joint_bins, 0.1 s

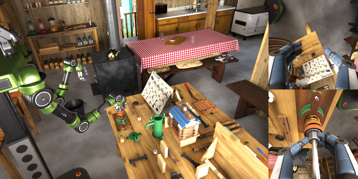R joints -14 22 81 9 -59 -158, 655 -6 158, -1 39 -92, -100 1 1, 21, tips 0 -19 144, 12 18 145, -12 20 146. L joints 18 13 134 -13 -96 -157, 520 372 374, 29 0 -96, 69 69 21, 62, tips 0 40 145, 12 -39 146, -12 -39 147. Torso joints 719. Base. Camera 77 -1214 1190, 44 72 -54, 83 -56 -7

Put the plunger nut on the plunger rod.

125 125 132 112 128 149 12 128 128 128 128 128 128 128 128 128 128 128 128 128 128 128 127 128 128 128 128 128 128 128 128 128 128 128 128 128
